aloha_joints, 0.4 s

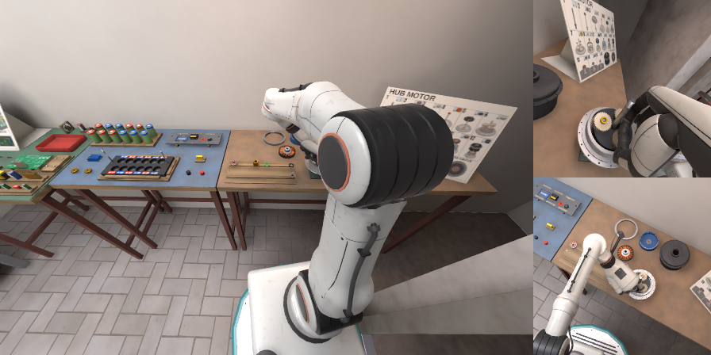R joints -4 8 107 -75 107 102, 507 -140 919, 7 -19 -98, -49 -86 13, 0, tips 24 58 151, 29 72 153, 9 64 89, -14 61 80, -31 59 72. Torso joints 351. Base. Head -9 49. Camera 17 145 1415, 65 -10 -75, -15 -99 0
[-0.068, 0.134, 1.859, -1.303, 1.864, 1.774, 0.00, 0.024, 0.058, 0.151, 0.029, 0.072, 0.153, 0.009, 0.064, 0.089, -0.014, 0.061, 0.080, -0.031, 0.059, 0.072, 0.351, 0.000, 0.000, 0.000, -0.151, 0.851]

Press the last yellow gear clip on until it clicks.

[-0.061, 0.131, 1.839, -1.320, 1.899, 1.731, 0.00, 0.026, 0.071, 0.147, 0.029, 0.060, 0.149, 0.009, 0.064, 0.089, -0.015, 0.061, 0.079, -0.030, 0.058, 0.073, 0.351, 0.000, 0.000, 0.000, -0.151, 0.852]
